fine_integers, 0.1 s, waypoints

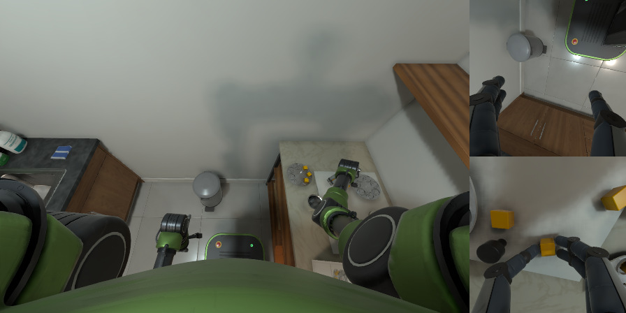R 484 -581 853, -1 3 -100, -39 92 4, 24, tips 0 -21 145, 12 19 147, -12 21 146. L 173 231 923, 27 9 -96, -96 -6 -28, 126, tips 0 75 145, 12 -74 147, -12 -74 147. Base. Camera 98 0 1791, 50 1 -87, 3 -100 0
48358,-58135,85312,6186,-30760,-560,2386,0,-2094,14518,1152,1949,14674,-1152,2057,14628,17290,23066,92288,-21119,19533,-2052,12610,0,7515,14545,1151,-7404,14656,-1151,-7404,14656,0,0,0

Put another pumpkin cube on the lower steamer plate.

48342,-58103,85342,6043,-30733,-524,1990,0,-1956,14518,1151,1751,14670,-1151,1897,14627,17297,23120,92276,-21156,19494,-2019,12610,0,7519,14542,1151,-7410,14652,-1152,-7410,14652,7,1,0
